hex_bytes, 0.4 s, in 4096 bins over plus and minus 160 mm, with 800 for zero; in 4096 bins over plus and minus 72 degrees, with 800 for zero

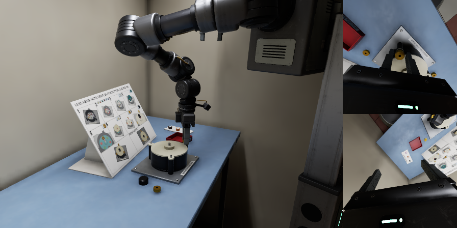R 183 -10 1178, 0 100 0, -76 0 -65, 110. L 67 385 917, 0 100 0, 9 0 -100, 32. Base. Camera 479, 1 29 96, 100 -2 0

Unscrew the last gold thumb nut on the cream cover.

8008008008008008000007FA7FC7FF8027FF97AFF7800800800
